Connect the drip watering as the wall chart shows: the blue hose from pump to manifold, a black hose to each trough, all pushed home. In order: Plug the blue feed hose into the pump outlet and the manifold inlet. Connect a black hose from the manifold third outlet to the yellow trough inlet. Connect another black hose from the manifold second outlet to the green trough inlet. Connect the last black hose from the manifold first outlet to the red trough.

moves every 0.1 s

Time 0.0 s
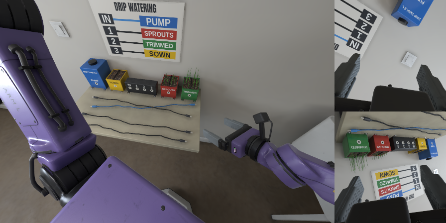C552 R543599310456549576413497451094e620548208 L372574353509529595405533499094e436511303 E532552

hold
L500499501
L502498504502500499500
L505496510505500497500
L508493517509500495500e499501502
L511489525513499493500e500502504
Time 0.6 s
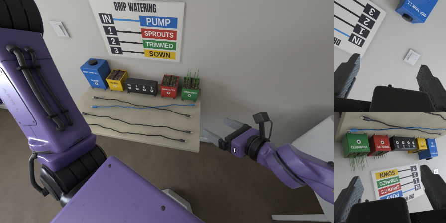C552 R542599310456549576413497451094e620548208 L374572358510521597407537502094e436511303 E532552

L515485531517499490500e500503505
L518481535521499488500e500503505
L521478537525498485500e499503505
L522475537528496482500e500504505
L522474535530495478500e500504506
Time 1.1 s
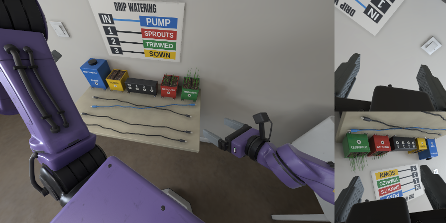C552 R543599310456549576413497451094e620548208 L381564372508488599416552513094e436512305 E532552

L521475531531493475500e500505507
L520481526531492471500e499505508
L518493522529491465500e495508510
L516513520526492458500e490512514
L516534519521493451500e484517517
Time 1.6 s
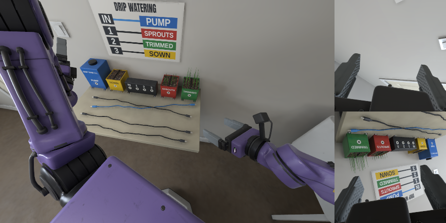C552 R542599310456549576413497451094e620548208 L389560383481451585445577532094e435515309 E532552

L518553518517494445500e479522520
L521564515515494441500e477524519
L526569509514493439500e475526518
L532571503513491438500e475526516
L539570496512488437500e475526513
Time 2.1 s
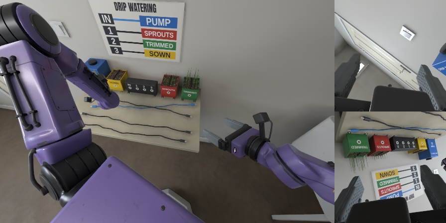C552 R542599309456549576413497451094e620548208 L399587387436470571515586549094e426525317 E532552

L545568490511485438500e475526511
L552563485509483439500e475526508
L557555480507481441500e476525506
L562546477505480443500e476524504
L564536474502479446500e477524502
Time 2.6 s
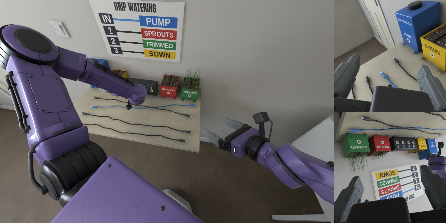C552 R542599310456549576413497451094e620548208 L422612380419529550558544569094e417536321 E532552

L565525473500479450500e478523501
L564515473499479454500e478521499
L560506474497480458500e481520499
L555499475496482462500e483519498
L549493477496484466500
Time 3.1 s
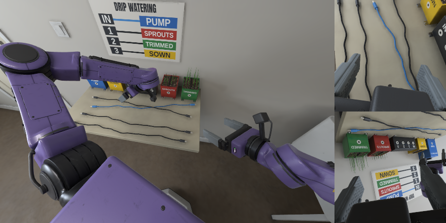C552 R542599310456549576413497451094e620548208 L447616369441576528552510585094e409544321 E532552

L542489479496486471500
L535487482496489476500
L527488486496491481500
L520490489496494486500
L513493493497496491500
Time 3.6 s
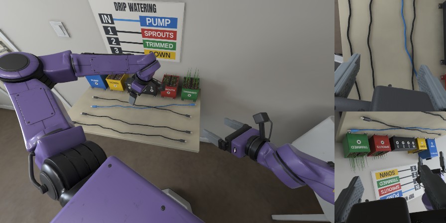C552 R542599310456549576413497451094e620548208 L460612362463592516540500592094e404549320 E532552

hold
hold
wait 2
B500500501
B500500504
B500500510
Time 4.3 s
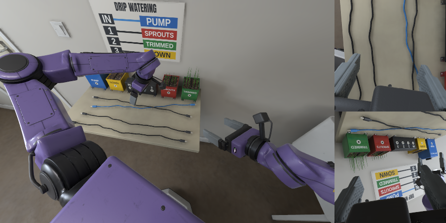C552 R542599310456549576413497451094e620548208 L461611361465593514539500592094e404550320 E532552

B500500518
B500500524
L498500500 B500500530
B500500536
R499500500 L499500500500499500500 B500500542
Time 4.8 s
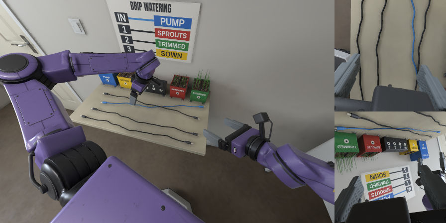C552 R542599310456549576413497451094e620548208 L461611361465593514539500592094e403550320 E532552

B500500547
B500500552
B500500557
L499500499 B500500561
B500500566
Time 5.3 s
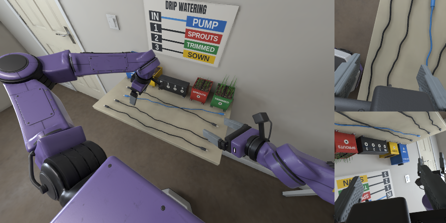C552 R542599310456549576413497451094e620548208 L461611361465593514538500592094e404550320 E532552

B500500570
L499499500 B500500574
B500500577
R499499500 B500500579
B500500581
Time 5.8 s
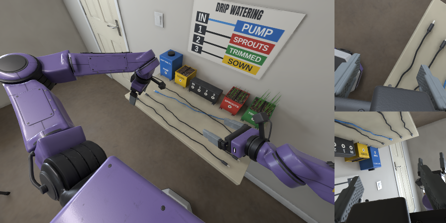C552 R542599310456549576413497451094e620548208 L460611361465593514538500592094e403550320 E532552

B500500584
R500500500 B500500586
B500500586
B500500586
B500500587
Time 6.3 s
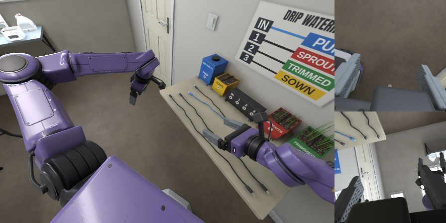C552 R542599310456549575413497451094e620548208 L460611361465593514538500592094e403550320 E532552

B500500587
B500500586
B500500584
B500500582
B500500580
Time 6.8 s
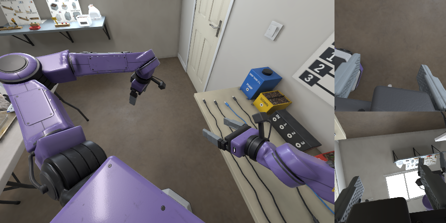C552 R542599310456549575413497451094e620548208 L461611361465593514538500592094e403550320 E532552

B500500577
B500500574
B500500570
B500500566
B500500562
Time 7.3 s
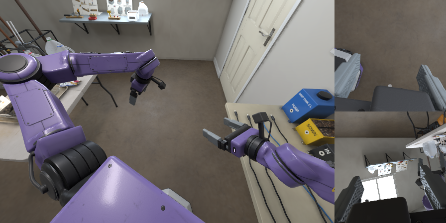C552 R542599310456549576413497451094e620548208 L461611361465593514538500592094e403550320 E532552

B500500557
B500500552
L501500500 B500500547
R501500499 B500500541
B500500535
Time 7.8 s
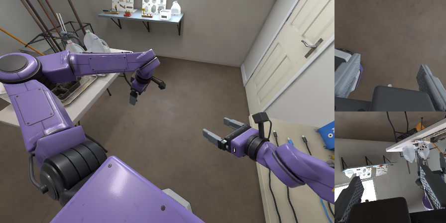C552 R542599310456549576413497451094e620548208 L461611361465593514538500592094e404550320 E532552

B500500530
B500500524
L501500500 B500500517
R501500499 L502500500 B500500511
hold
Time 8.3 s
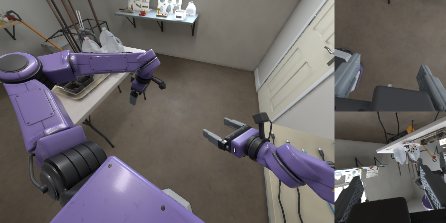C552 R542599310456549576413497451094e620548208 L461611361465593514538500592094e404550320 E532552

B505500501
B515500499
B527500499
B538500499
L502502504 B548500500
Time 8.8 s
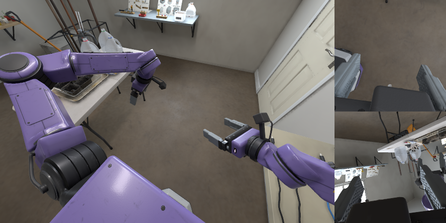C552 R543599310456548576413497451094e621548209 L461611362465593515538500592094e405550321 E532552

B555500500
B561500499
B565500499
B567500500
B566500500
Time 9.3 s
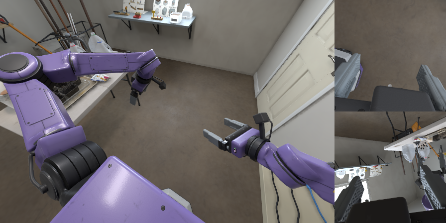C552 R543599309456549576413497451094e620548208 L461611361465593514538500592094e404550320 E532552

R500500501 B563500500
B558500499
B551500499
B542500500
B532500500
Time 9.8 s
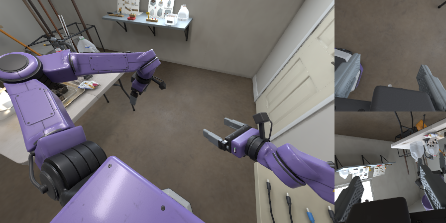C552 R542599309456549575413497451094e620548207 L461611361465593514538501592094e403549319 E532552

B521500500
B510500500
B502500497
B499500490
B499500481
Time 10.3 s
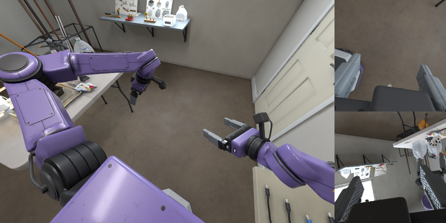C552 R543599310456549576413497451094e621548208 L461611361465593514538500592094e404550320 E532552

B500500473
L503501501500501500500 B500500465
R502500500 L502500501 B500500457
B500500451
L500499499 B500500445
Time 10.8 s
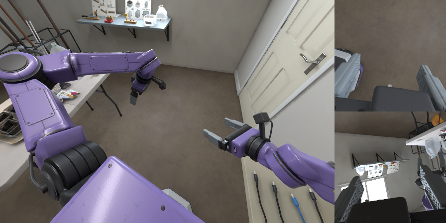C552 R543599309456549576413497451094e620548208 L461611361466593514539500592094e404550320 E532552

B500500439
L501500500 B500500433
R501500500 B500500428
B500500424
L501499499 B500500421
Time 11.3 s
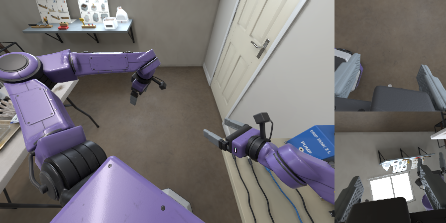C552 R543599309456549576413497451094e620548207 L461611361466593514539500592094e404549320 E532552

B500500419
B500500417
B500500415
L500500500 B500500415
B500500416
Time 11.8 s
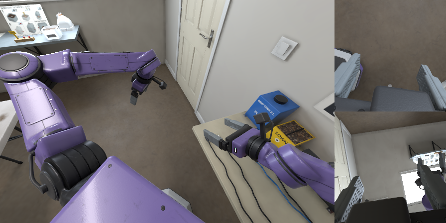C552 R543599309456549576413497451094e620548207 L462611361465593514539500592094e404549320 E532552

R500500499 B500500418
B500500420
B500500423
B500500426
B500500431
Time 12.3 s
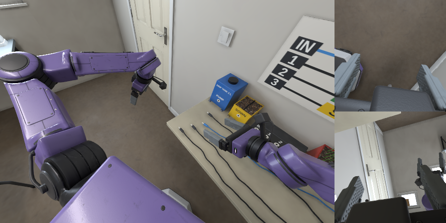C552 R543599309456549576413497451094e620548207 L462611361465593514539500592094e404549320 E532552

B500500436
B500500442
L499500500 B500500448
B500500455
B500500462
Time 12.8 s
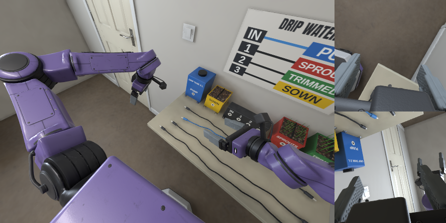C552 R543599309456549576413497451094e620548208 L462611361465593515539500592094e404549320 E532552

R499500501 L499500500 B500500470
B500500478
L498500500 B500500486
hold
R499500500
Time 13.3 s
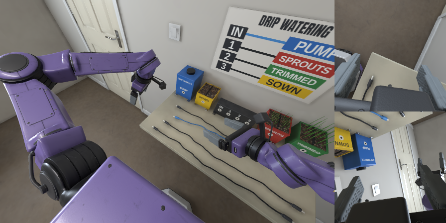C552 R543599310456549576413497451094e620548208 L461611361465593515539500592094e404550320 E532552

L499500499
hold
hold
L500500500
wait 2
E493499
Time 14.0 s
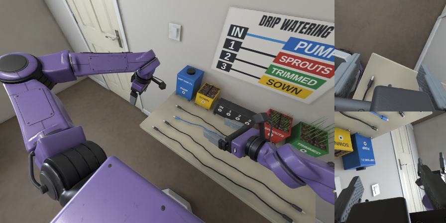C552 R543599309456549576413497451094e620548208 L461611361466593515539500592094e404550320 E532552

E471497
E439494
E410492
E397491
E405491
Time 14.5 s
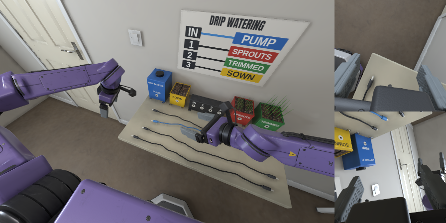C550 R515600319435549558432497426094e621548247 L422611343463593503508500600094e380550286 E513550

E433494
hold
hold
hold
hold
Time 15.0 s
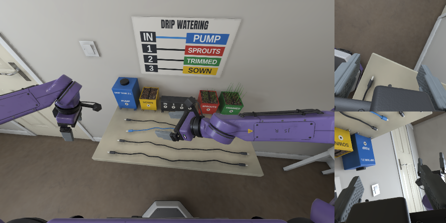C549 R494600321423549541451497413094e614549275 L398612322463593494485500599094e370551257 E500549

hold
hold
R513505504500499494460 L508501504500500500460
R526509509500497488460 L515503507500501500460
R534511513500497485461 L519504510500501500476
R535509515500498486500e480447474 L518504510
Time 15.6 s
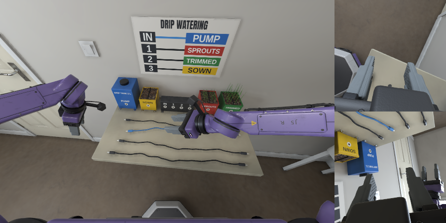C549 R502603323428558538454502411050e611539270 L402613324463593494486500599050e372549260 E500549

R534507516501499487500e492472481 L517504510
R532507515501499487500e506498488 L516504509
R537510515500498484500 L520505511
R550514518500497479500 L527506514500501500500
R562517522500495474500 L533508517500502500500
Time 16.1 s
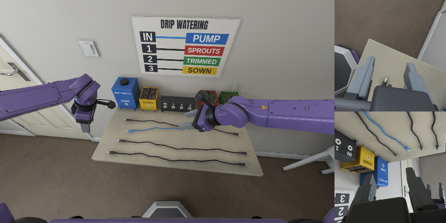C549 R518607330442572538458513410050e613535264 L410615329462593495486500599050e377546268 E500549

R569519525500495471500 L537509520
R571519527500495469500 L538510520
R572519528500495469500e491487500 L537511521500502499500
R573518528500495469500e486483503 L536512520
R574518528500495469500 L536514520501502499500
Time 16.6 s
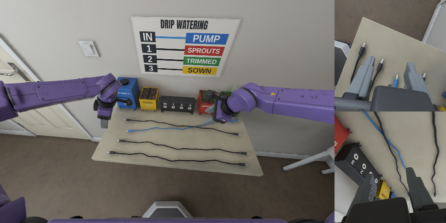C549 R547615341473590534474527407050e613534262 L426619337462593495489501599050e388545282 E500549

R574519528500495469500 L536516519
R573520528500495470500 L534520519
R571524527501496471500 L532523518500501500500
R569528527501496473500 L530527517
R566533526501496475500 L527530515500502500500
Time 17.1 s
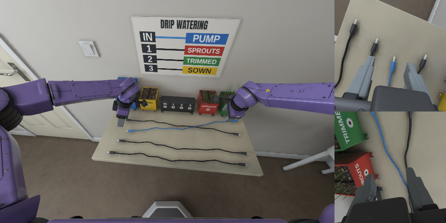C549 R577625352508594533493534406050e606530268 L440628345462592495490501599050e400549293 E500549

R563538525501496477500e480506530 L524534513
R557539523501497479500 L521534512
R550537520501497482500 L518532511501501499500
R541531516501498486500 L514526509
R531524512501498489500 L510520506
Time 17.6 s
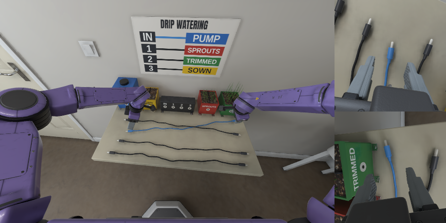C549 R598640360531589534505534406050e600535280 L448641349463593496491501600050e409557300 E500549

R521516508 L507513503
R511508505501499496500
hold
hold
L500500500
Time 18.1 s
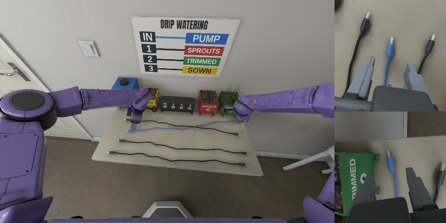C549 R602643362534587535508534406050e598538283 L449644350463593497491500600050e411559302 E500549

hold
R500501500499500500469 L500500500500500500469
R501504503495499499500 L498505500
R503508507489499498500 L494512500
R505513511484498498500 L491519499
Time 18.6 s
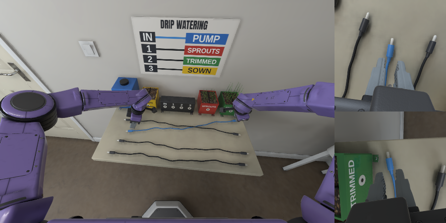C549 R603645363535589529509527404019e597539285 L448646350463593497491500600019e411560302 E500549

R505518513481498498500 L489523499
R506523512485498499500 L489524499
R507526509491499499500 L490523499
R508525505496499500500 L492520499
R507521503 L494516498
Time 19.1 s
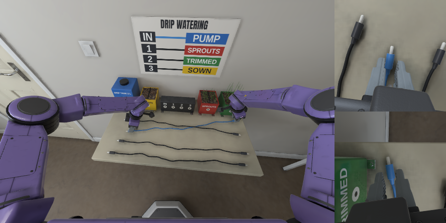C549 R606654367536592514511511401019e593550293 L444655349463593496491500600019e409565302 E500549

R505516502 L496513499
R503513501 L498511499
R501509498498500499500 L499508500
R500506495495500499500 L500505500
R501504493492500499500
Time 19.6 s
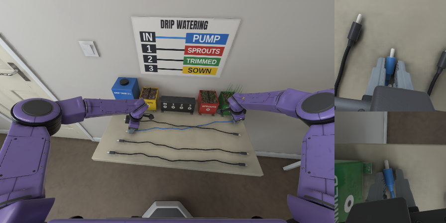C549 R607658367537592512512508401019e593555295 L443659349463593497491500600018e409567302 E500549

R501504492491500499500
R501504493492500499500
R501503495495500500482 L499502500500500500481
hold
hold
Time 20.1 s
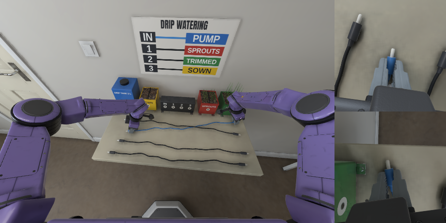C549 R607659365537593504512500401012e592556297 L443659350463593497491500600012e409567303 E500549

hold
hold
R501503500500500499500
hold
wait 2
R494499498500499500500 L497486501499504501500
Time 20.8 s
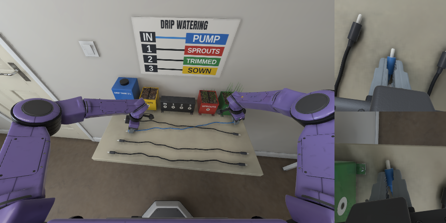C549 R607659365538593504512500401012e592556297 L443659350463593497491500600012e409567302 E500549

R486495496500497500500 L493470501499508501500
R478491495500496501500 L490456501499512501500
R474487495500495501500 L488452500499514502500e484472487
R471488495501495501500 L487452500498515502500e485473486
R469490497501494501500 L487454501498515502500
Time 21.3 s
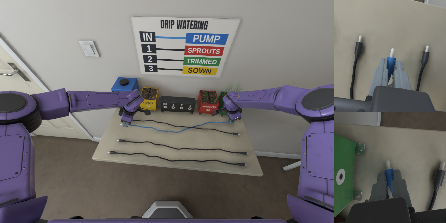C549 R598655363537593507518501402012e590551296 L439641350461592503510501600012e404557298 E500549

R466493499501493501500e487487501 L487455502498516502500
R464495500500492501500 L486455502498517502500
R460496501501491501500 L483452502498518502500
R456497501501490501500 L480450503498519502500
R452498502501489502500 L478449504498520502500
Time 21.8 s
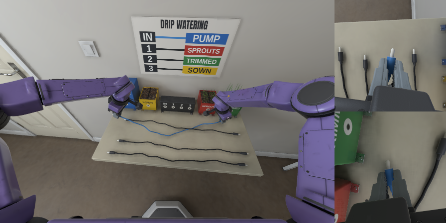C549 R582653363534593513530502405012e585547296 L432621351461591511535504594012e398546290 E500549

R449498503501488502500 L478451505498521502500
R447498503502487502500 L480456506498521502500
R446498504502486502500 L482463506498521502500
R445498504502485502500 L487474507498521502500
R444498504502484502500 L492485508498521502500
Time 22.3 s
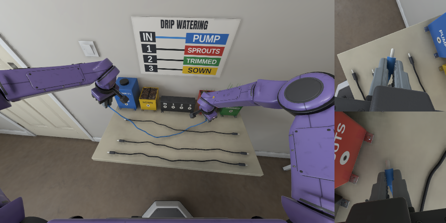C549 R557652365528593522550506413012e575546299 L425605354464591521564508577012e391539280 E500549

R443497504502483502500e476499505 L496499510498521503500
R441497505502482503500e475499505 L498509513498521503500
R439496505502481503500 L500519517498521502500
R437496505502480503500 L500526520498522502500
R438496505503479503500 L501531523498522501500
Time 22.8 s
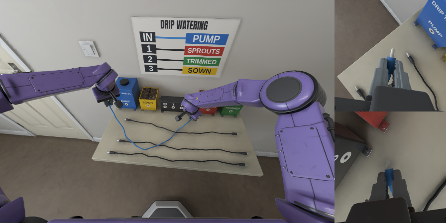C549 R534651367519593530569509428012e567546301 L424611360467590528582513556012e391541281 E500549

R439496505503478503500 L502535524499522502500
R444497505503478503500 L502536525499521501500
R448497505503478503500 L503536524499521502500
R451497506503478503500 L503538525499521501500
R453498508503478503500 L504541526498522502500
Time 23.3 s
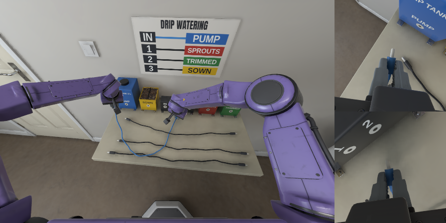C549 R512650370504593538587515454012e560549302 L425627370475591534595516528012e392548287 E500549

R455498511503477503500 L504545527498523502500
R458498513503477503500 L505548528498523502500
R463498515503478503500 L506547527499521501500
R469499516502480503500 L506541526499519501500
R479499515502485502500 L505531522500514501500
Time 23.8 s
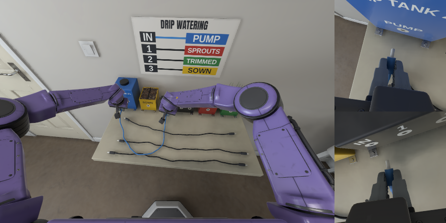C549 R496649375489591540597519483012e556556304 L427645381483591537598519498012e397559294 E500549

R487499514501489502500 L504520519500510501500
R495500513 L503511516500506500500
R499501511501497501500 L502505513500504500500
R501501508
R500501504 L501501504
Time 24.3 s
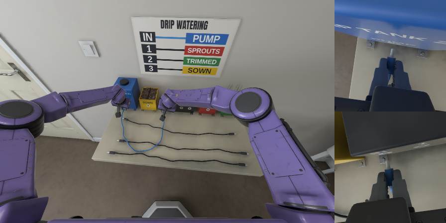C549 R494650380484590540597521491012e555561305 L428649387486591539598519490012e401564298 E500549

hold
hold
hold
hold
hold
R500499502499500500500 L500499502
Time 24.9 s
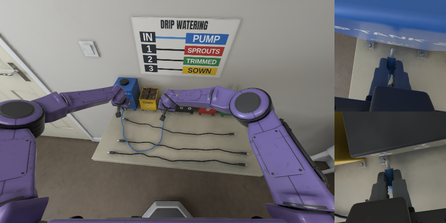C549 R494650381484590540597521491012e555562306 L428650387486591539598519490012e401565298 E500549

R500498505 L501499504
R501498507 L501499506
R501499509 L501499508
R501500509 L501499509
R501500508 L501499508
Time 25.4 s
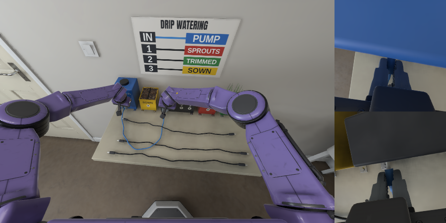C549 R494649384484591539597521491012e554564306 L428649390486591538598519490012e403565299 E500549

hold
L500500504
L500500504
hold
hold
